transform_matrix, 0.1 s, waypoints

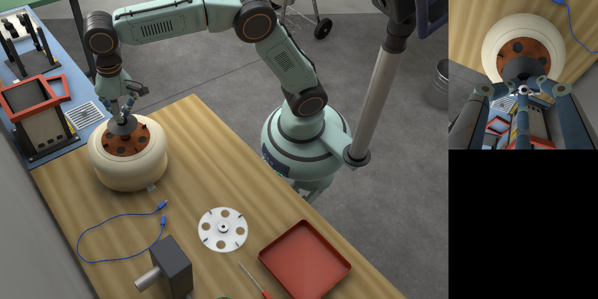R 492 -188 221, 0 0 -100, 100 0 0, 14, tips 0 -13 147, 14 7 147, -14 8 146. Base. Camera 720 540 955, -41 -49 -77, -80 60 4
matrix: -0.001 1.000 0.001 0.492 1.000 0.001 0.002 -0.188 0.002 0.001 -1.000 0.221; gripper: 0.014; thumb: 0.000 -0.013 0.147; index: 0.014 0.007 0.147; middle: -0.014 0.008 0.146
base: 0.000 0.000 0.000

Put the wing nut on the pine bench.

matrix: -0.006 1.000 0.001 0.492 1.000 0.006 0.002 -0.188 0.002 0.001 -1.000 0.223; gripper: 0.000; thumb: 0.000 -0.004 0.143; index: 0.004 0.002 0.141; middle: -0.003 0.002 0.141
